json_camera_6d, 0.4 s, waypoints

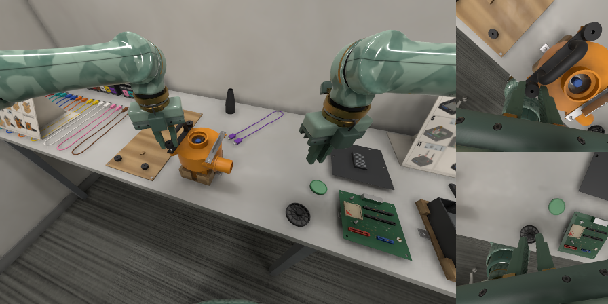R 210 13 406, 2 67 74, 99 -14 9, 14. L -162 -26 465, 0 67 74, 97 -18 16, 22. Base. Head 0 48. Camera 1291, 0 -67 -74
{"right": {"position": [0.210, 0.013, 0.406], "rotation": [-0.166, -0.732, 0.661, 0.986, -0.140, 0.093], "gripper": 0.014}, "left": {"position": [-0.162, -0.026, 0.465], "rotation": [-0.240, -0.720, 0.651, 0.971, -0.176, 0.163], "gripper": 0.022}, "base": [0.000, 0.000, 0.000], "head": [-0.001, 0.836]}

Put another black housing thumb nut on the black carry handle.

{"right": {"position": [0.210, 0.013, 0.406], "rotation": [-0.166, -0.732, 0.661, 0.986, -0.140, 0.093], "gripper": 0.014}, "left": {"position": [-0.162, -0.020, 0.472], "rotation": [-0.240, -0.720, 0.651, 0.971, -0.177, 0.163], "gripper": 0.013}, "base": [0.000, 0.000, 0.000], "head": [-0.001, 0.836]}
